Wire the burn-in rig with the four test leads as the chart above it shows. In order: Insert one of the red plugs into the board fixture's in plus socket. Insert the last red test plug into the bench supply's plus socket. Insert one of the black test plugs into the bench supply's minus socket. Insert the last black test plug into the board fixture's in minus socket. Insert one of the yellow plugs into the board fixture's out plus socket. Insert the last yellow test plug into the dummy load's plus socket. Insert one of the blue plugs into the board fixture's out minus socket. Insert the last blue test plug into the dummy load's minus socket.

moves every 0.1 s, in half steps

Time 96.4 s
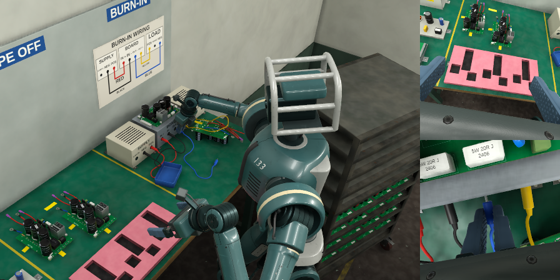C539 R484821661476596517556499583010e569772632 L484736454435559547559501581110e544761386

R473500518
R472500519
R477500516
R481500515
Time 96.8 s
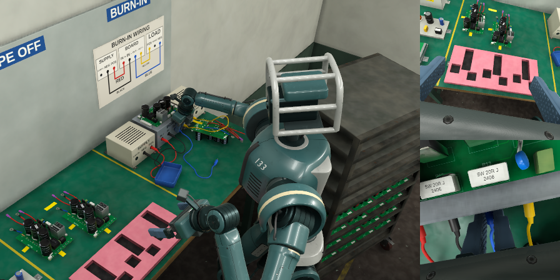C539 R482821662478596515556499583010e565771632 L485736453434559547559501581110e544761386

R490500507
R501500502
R502500499
R502500499
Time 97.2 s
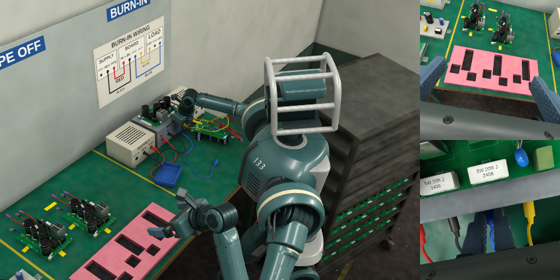C539 R482821662476596517556499583010e567772632 L484736454435559547559501581110e544761386

hold
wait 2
R500498500
R498500501500500500518
hold
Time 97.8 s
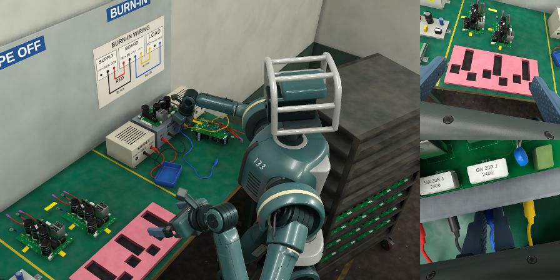C539 R482821662476596517556500583010e567772632 L484736454435559547559501581110e544761386

R498500501
hold
R502496499500502500500
R509484495498506501500
